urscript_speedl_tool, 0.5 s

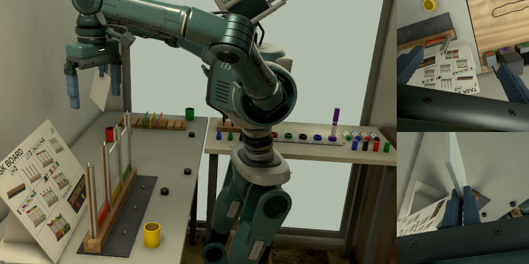R -371 413 1629, -4 98 -18, 76 15 63, 4. L -218 274 877, 0 100 0, -56 0 -83, 110. Base. Camera 763, 1 37 93, 100 -3 0

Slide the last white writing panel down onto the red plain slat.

speedl(in_tool([-0.187, -0.088, -0.031, 0.09, -0.33, 1.42]), a=5) # right
rq_move(255) # right
speedl(in_tool([0.000, 0.000, 0.000, 0.00, 0.00, 0.00]), a=5) # left
rq_move(0) # left
set_base([0.000, 0.000, 0.000])
